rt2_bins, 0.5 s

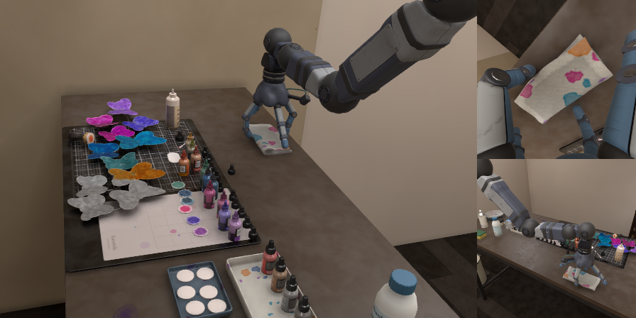R 314 -376 927, 0 1 -100, 86 52 0, 94, tips 0 -55 147, 114 0 129, 0 55 146, -114 0 129. Base. Camera 176 842 1489, 15 -87 -47, -97 -21 7

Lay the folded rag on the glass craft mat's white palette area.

0 128 128 118 128 128 128 95 128 128 128 128 128 128 128 128 128 128 128 128 128 128 128
